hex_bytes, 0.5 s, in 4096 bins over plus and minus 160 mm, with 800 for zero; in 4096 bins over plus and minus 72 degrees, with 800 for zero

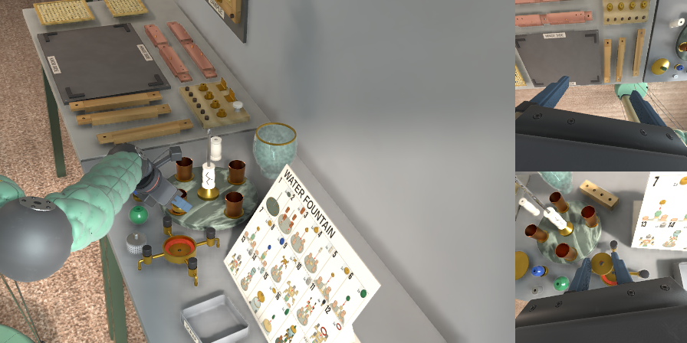R -125 1029 1299, 49 77 42, 65 0 -76, 37. L -347 708 2036, 0 100 0, 11 0 -99, 110. Base. Camera 1185, 3 58 81, 100 -5 0

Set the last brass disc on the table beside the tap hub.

2D0AB682B8537FD7A0FFF7FC8047FD800800800000800800800
